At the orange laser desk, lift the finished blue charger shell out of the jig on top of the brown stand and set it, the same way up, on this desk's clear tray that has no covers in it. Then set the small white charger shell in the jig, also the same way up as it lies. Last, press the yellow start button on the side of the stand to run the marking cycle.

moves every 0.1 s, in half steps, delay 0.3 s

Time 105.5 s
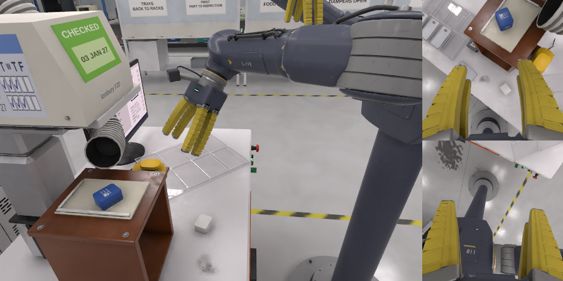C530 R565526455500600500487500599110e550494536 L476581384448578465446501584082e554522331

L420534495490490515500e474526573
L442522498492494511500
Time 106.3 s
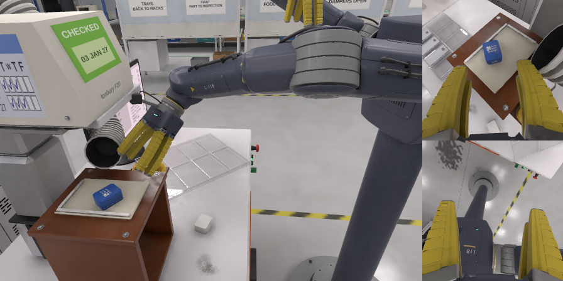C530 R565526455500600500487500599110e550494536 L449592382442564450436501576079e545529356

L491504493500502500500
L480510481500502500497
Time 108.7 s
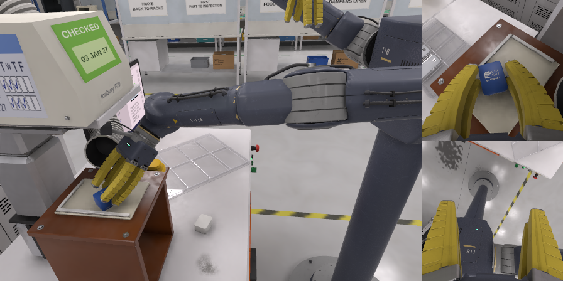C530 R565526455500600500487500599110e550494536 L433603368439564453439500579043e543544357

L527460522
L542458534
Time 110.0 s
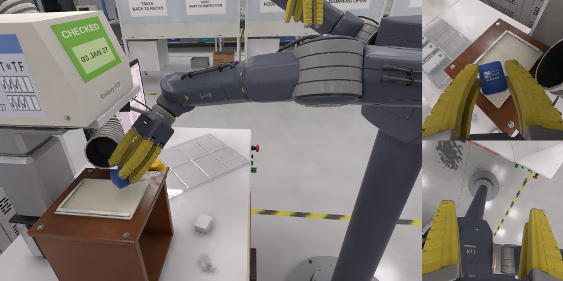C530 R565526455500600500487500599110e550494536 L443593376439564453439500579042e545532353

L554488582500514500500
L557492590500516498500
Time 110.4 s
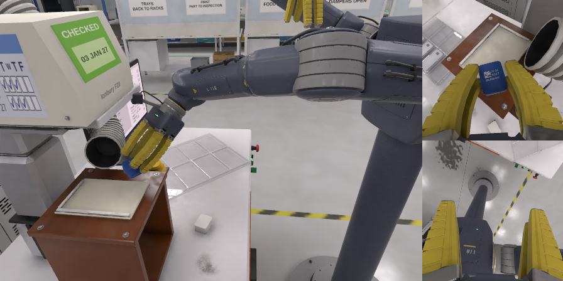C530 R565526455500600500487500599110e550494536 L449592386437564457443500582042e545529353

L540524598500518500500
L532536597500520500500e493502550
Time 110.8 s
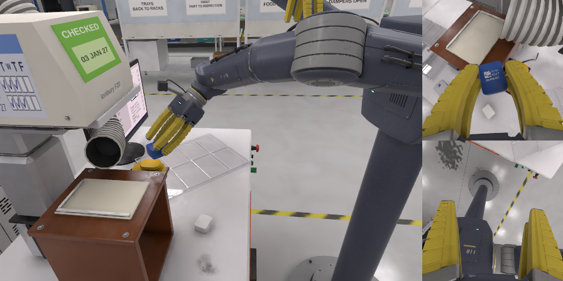C530 R565526455500600500487500599110e550494536 L461592405432564464453500589042e545524359

L500574579502518500500
L491580569500518500500
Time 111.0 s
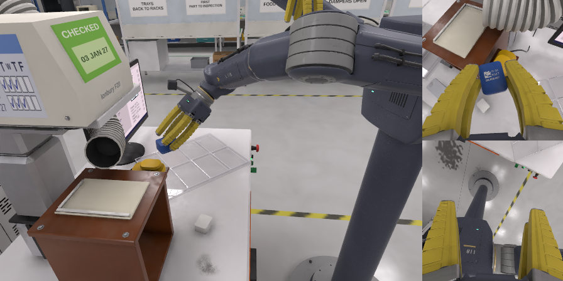C530 R565526455500600500487500599110e550494536 L464595415430564469460500592042e544525364

L484586562500518500500
L477588555500518500500
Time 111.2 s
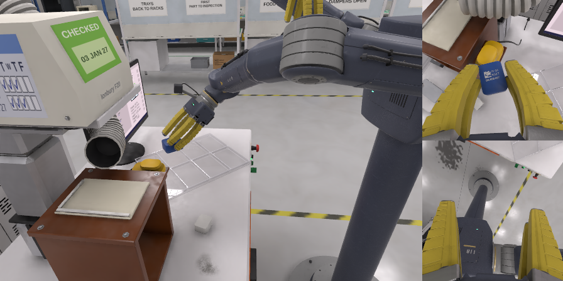C530 R565526455500600500487500599110e550494536 L465600422428564472465501594042e543528369

L473590551502516500500
L471590549502516500500
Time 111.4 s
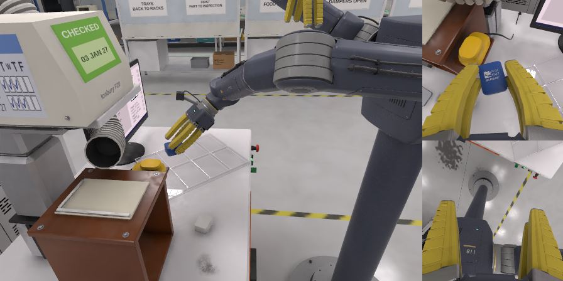C530 R565526455500600500487500599110e550494536 L465610432427564478472500596042e542535375

L471592549500516500500
L471592549500516502500
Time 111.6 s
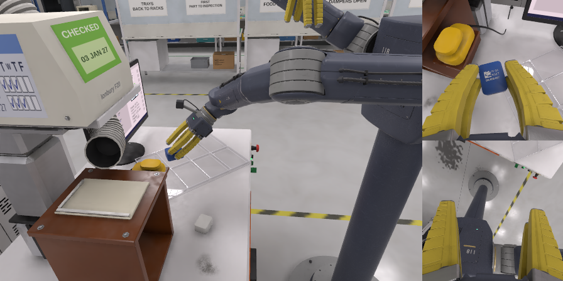C530 R565526455500600500487500599110e550494536 L463619438426565483478501598042e541543379

L472590543500514502500
L475586537500512502500
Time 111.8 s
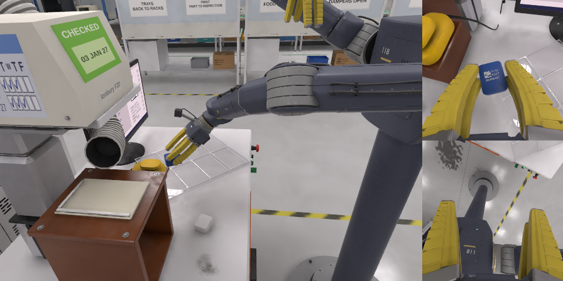C530 R565526455500600500487500599110e550494536 L460629443425565487483500599042e541551383

L477580525502510500500
L480574515
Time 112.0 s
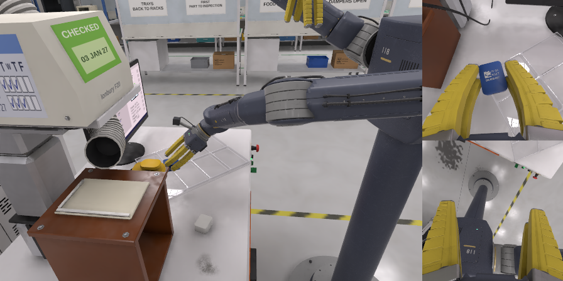C530 R565526455500600500487500599110e550494536 L457639449424565491489500599042e542561389

L483564504
L490554501500502502500
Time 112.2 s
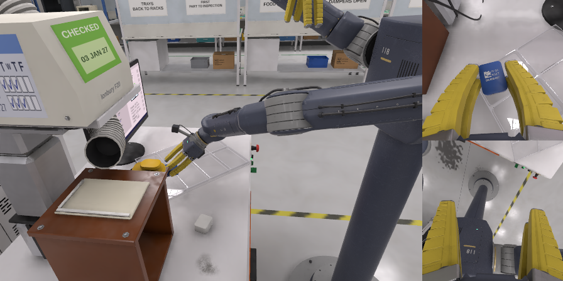C530 R565526455500600500487500599110e550494536 L454648453424565494493501600042e544570394

L494540497
L499530496500500500510
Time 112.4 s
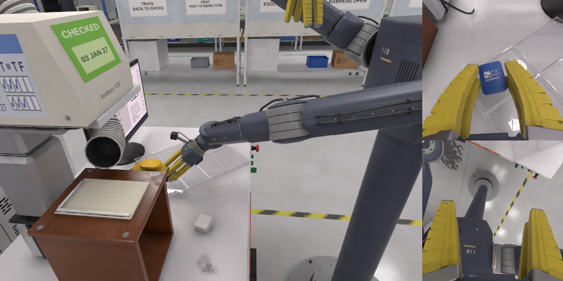C530 R565526455500600500487500599110e550494536 L452656455424565496495500600042e547577399

L498516498
L500506500
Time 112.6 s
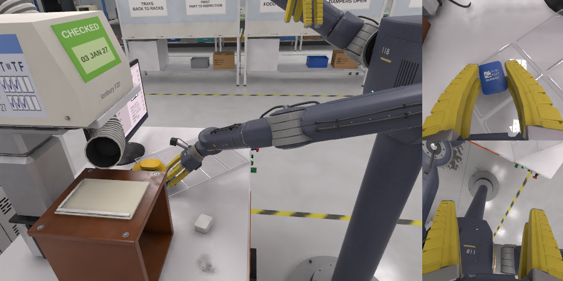C530 R565526455500600500487500599110e550494536 L451661455424565497496500600042e549583402

hold
hold
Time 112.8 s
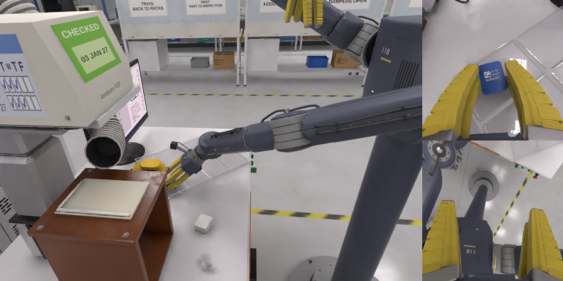C530 R565526455500600500487500599110e550494536 L451665455424564497496500600042e550586404

hold
hold
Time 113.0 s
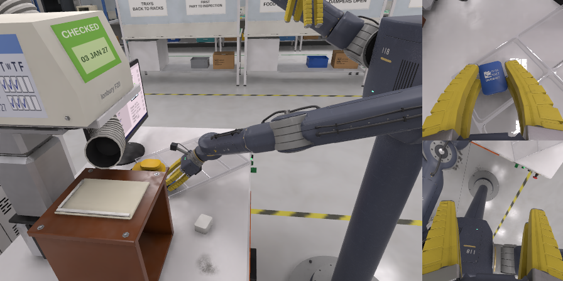C530 R565526455500600500487500599110e550494536 L450665455424565497496500600042e551587404

hold
L504484501
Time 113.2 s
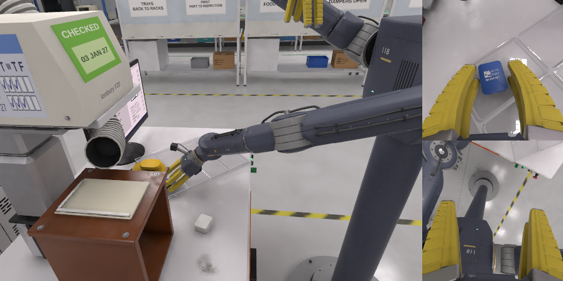C530 R565526455500600500487500599110e550494536 L451666455424565497496500600053e551587404

L510466501500500500503e482470469
L518444498
L527436493500496500505
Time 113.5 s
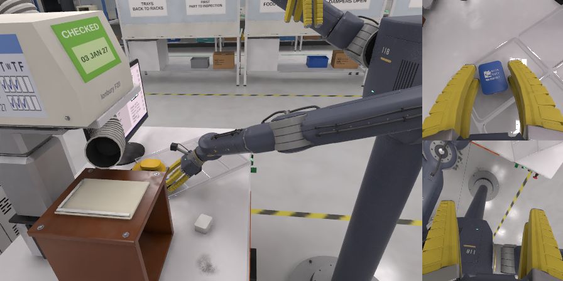C530 R565526455500600500487500599110e550494536 L451666455424565497496500600053e551587404

L539444479500484498500
L549462464501472496500
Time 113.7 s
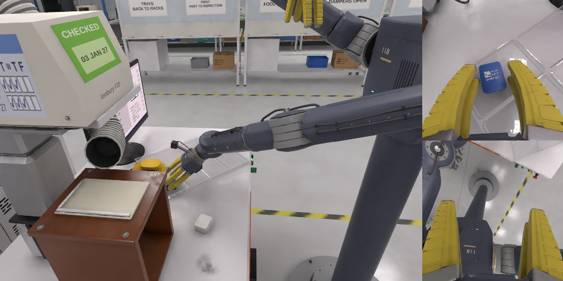C530 R565526455500600500487500599110e550494536 L452662455424564497496500600053e549584401

L553482450499464494500
L551494448499462494505
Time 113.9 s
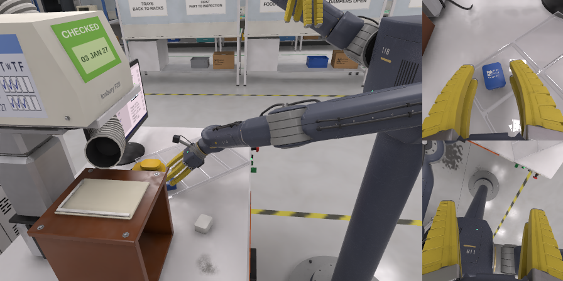C530 R565526455500600500487500599110e550494536 L454655454423564496495500600059e546577396

L551500446501460494500
L552500444501458494500
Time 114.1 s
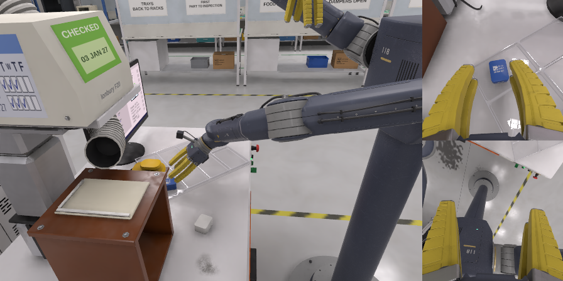C530 R565526455500600500487500599110e550494536 L459651451425565490486499599059e544571393

L554500445501458494500
L553500447503460494504
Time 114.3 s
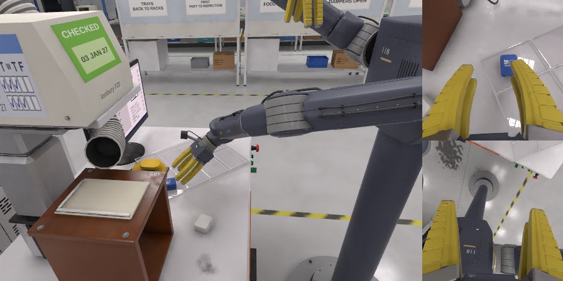C530 R565526455500600500487500599110e550494536 L465650446428566480473500596065e543568392

L551500446503460494500e498492486
L551500446503460494500
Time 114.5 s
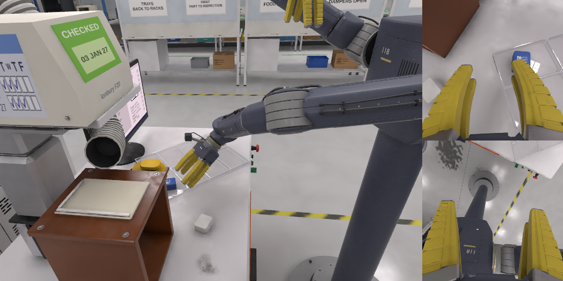C530 R565526455500600500487500599110e550494536 L470650440433568470459500591065e543565391

L553500449503458494500
L553500449503458494505
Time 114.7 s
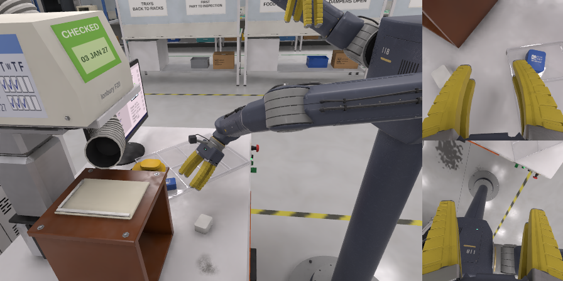C530 R565526455500600500487500599110e550494536 L476650434439569462447499585069e542563390

L551500450503462494500
L546500454503464496500
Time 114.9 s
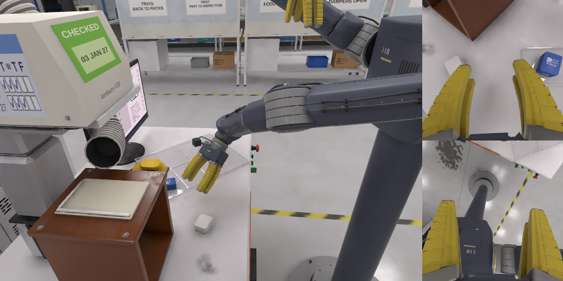C530 R565526455500600500487500599110e550494536 L481650429446571455436499577069e542563388

L537500463502472498500
L525500475502480498500
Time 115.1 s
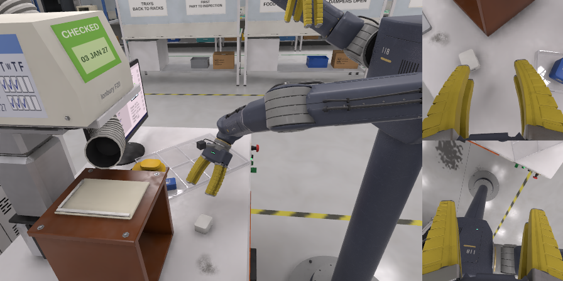C530 R565526455500600500487500599110e550494536 L486650423454572449425500566075e542561386

hold
L504500497
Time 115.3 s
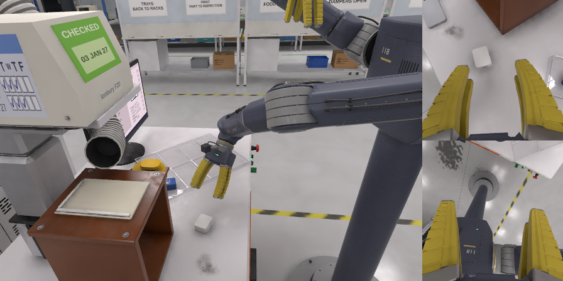C530 R565526455500600500487500599110e550494536 L490649420459573445419500559075e541561383

hold
hold
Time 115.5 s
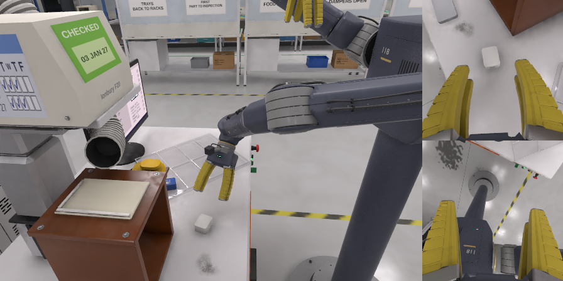C530 R565526455500600500487500599110e550494536 L494649416466574442414499550075e541560381

L495510491500496500500
L490520483500494500495
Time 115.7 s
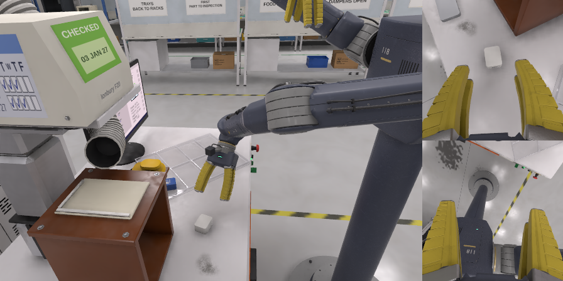C530 R565526455500600500487500599110e550494536 L495649415467574442413500549075e541560381

L484532470500490500500
L481540463500488500493e506542489
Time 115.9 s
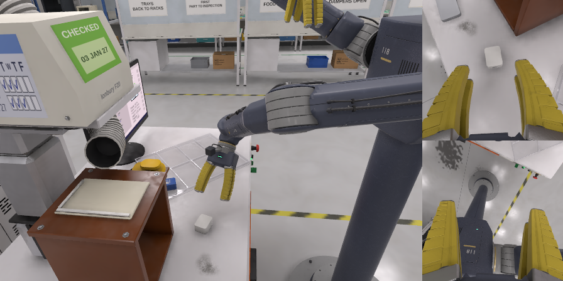C530 R565526455500600500487500599110e550494536 L495649415467574442413500549075e541560381

L481544461500490500500
L482544465500494500500
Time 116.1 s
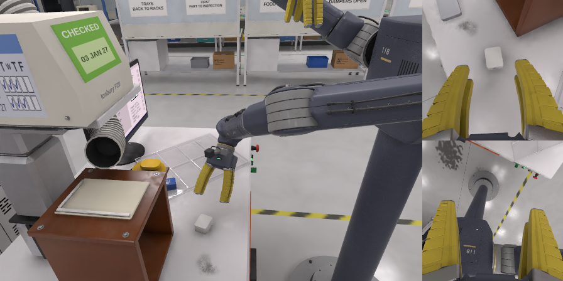C530 R565526455500600500487500599110e550494536 L494651414468574441412500547075e541562381

L486538472
L489532476500498500500
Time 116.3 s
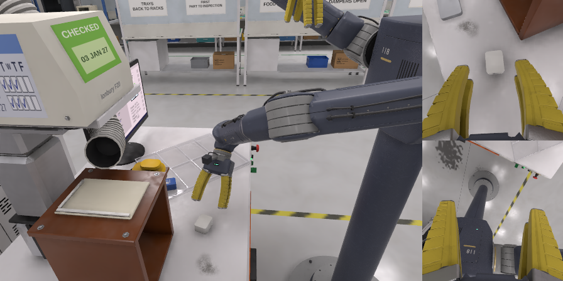C530 R565526455500600500487500599110e550494536 L492655410471574440410500543072e542566380

L490526481
L494522485
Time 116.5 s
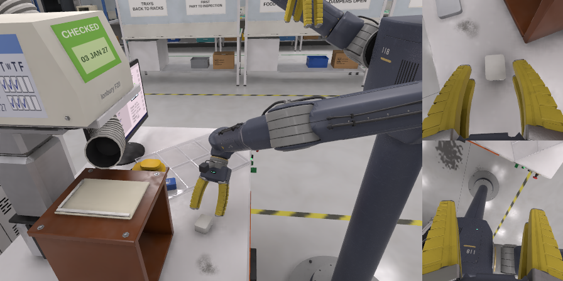C530 R565526455500600500487500599110e550494536 L490660406473574439409500541068e543570379

L497514492
hold
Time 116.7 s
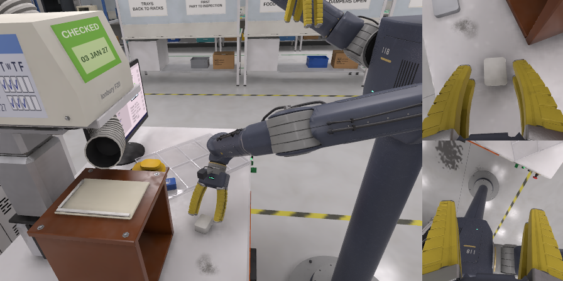C530 R565526455500600500487500599110e550494536 L489664403474574438408501540068e543573378

hold
L500498500500500502470
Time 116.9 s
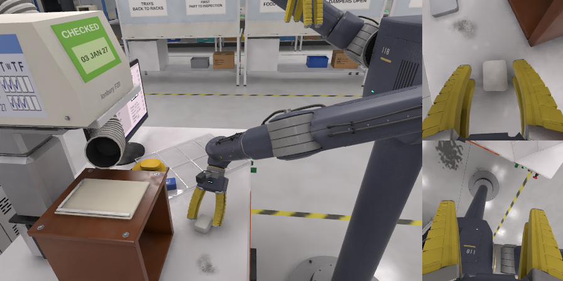C530 R565526455500600500487500599110e550494536 L488666402474574438408501539068e544575378

hold
L500500500500500500500
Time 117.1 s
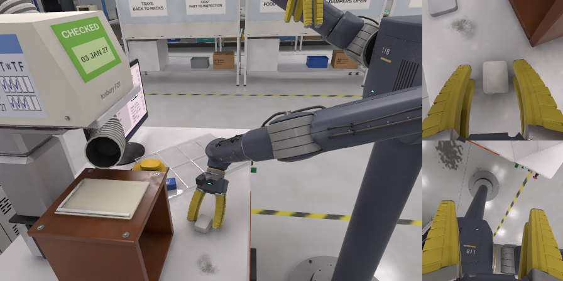C530 R565526455500600500487500599110e550494536 L488667401474574438408501540068e544575378

hold
hold
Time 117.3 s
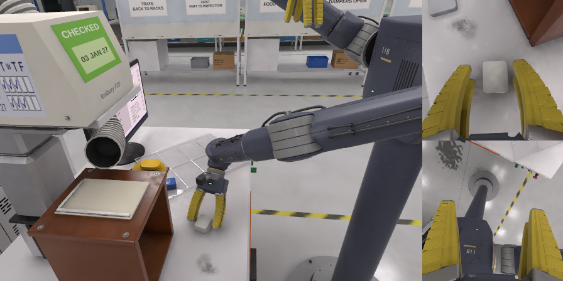C530 R565526455500600500487500599110e550494536 L488667401473574438408500540068e544575378

hold
hold
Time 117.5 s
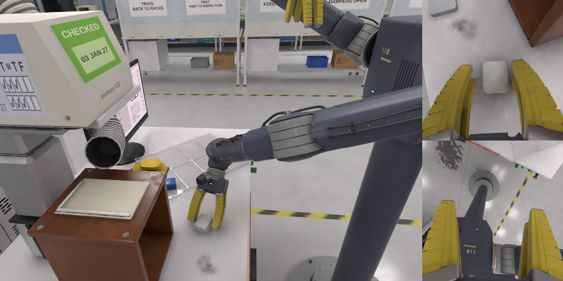C530 R565526455500600500487500599110e550494536 L488667401473574438408500540065e544575378

hold
L500498500
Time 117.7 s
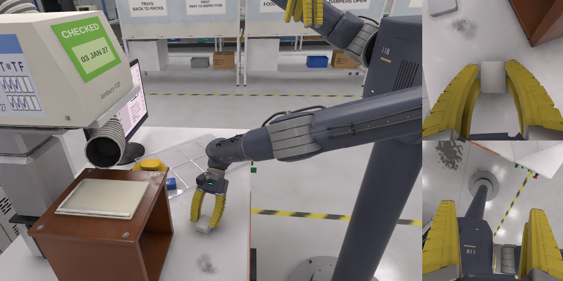C530 R565526455500600500487500599110e550494536 L488666401473574438408500540042e544575378

L502490502
L501476504
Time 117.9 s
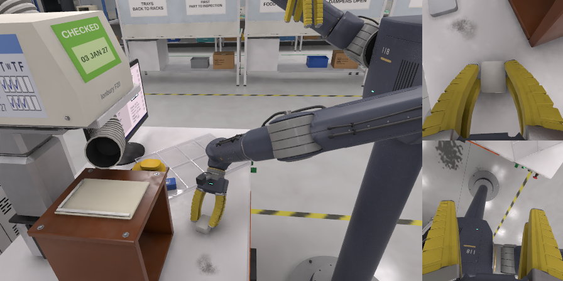C530 R565526455500600500487500599110e550494536 L488666401473574438408500540042e544575378

L503458508
L503448510
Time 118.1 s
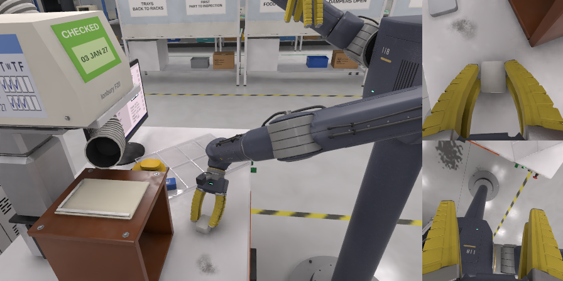C530 R565526455500600500487500599110e550494536 L488666401473574439408500540042e544575378

L503452508
L503466506
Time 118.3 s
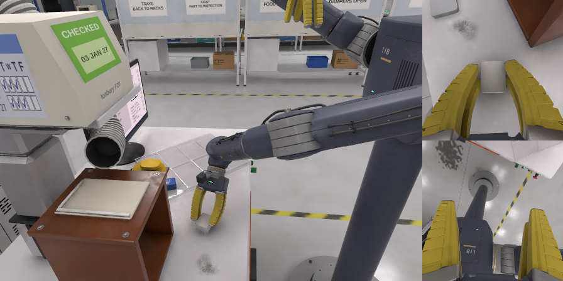C530 R565526455500600500487500599110e550494536 L488664402473574438408500540042e543573377

L502482502
hold
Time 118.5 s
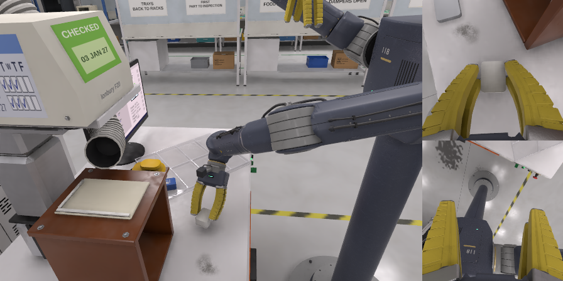C530 R565526455500600500487500599110e550494536 L488660403473574439408500540042e542569377

L500500500
hold
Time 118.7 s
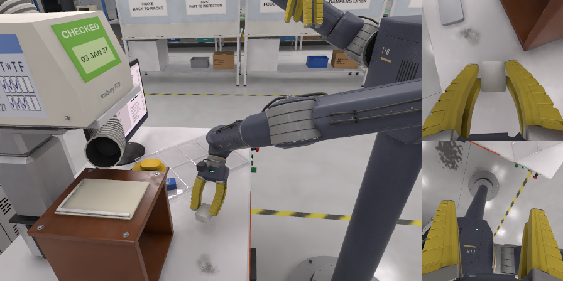C530 R565526455500600500487500599110e550494536 L489655403473574439408500540042e542565377

L500498500500502500500
L497484496500506500500
